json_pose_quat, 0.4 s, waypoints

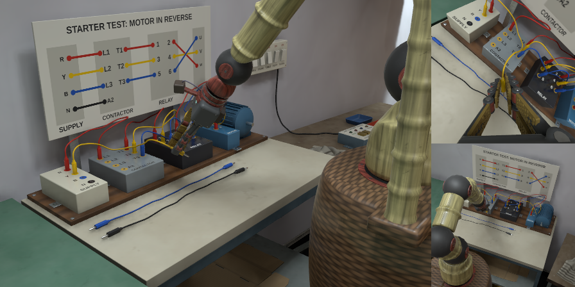R 581 85 132, 59 9 -80, 59 -72 36, 11. Base. Camera -239 847 561, 63 -69 -35, -74 -67 -1
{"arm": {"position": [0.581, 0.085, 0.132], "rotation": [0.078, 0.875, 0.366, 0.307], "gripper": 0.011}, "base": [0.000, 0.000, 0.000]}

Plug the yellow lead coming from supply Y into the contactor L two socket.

{"arm": {"position": [0.611, 0.137, 0.141], "rotation": [0.075, 0.843, 0.240, 0.476], "gripper": 0.000}}
